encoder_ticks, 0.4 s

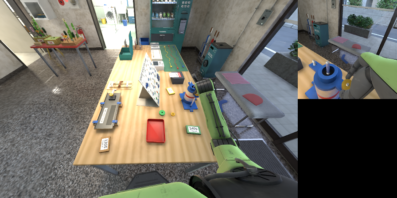R joints 23 33 105 -97 84, 570 -416 165, 44 7 -90, 17 -98 0, 17, tips 15 24 124, 15 69 125, 6 45 64, -10 42 56. Torso joints 719. Base. Head -8 48. Camera 127 -12 653, 66 -9 -74, -14 -99 0
2309,2419,3237,948,3008,17,15,24,124,15,69,125,6,45,64,-10,42,56,719,0,0,2048,1955,2594

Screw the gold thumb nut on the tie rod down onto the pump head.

2304,2399,3262,948,2975,18,15,24,124,15,70,125,6,44,71,-10,41,61,719,0,0,2048,1954,2596
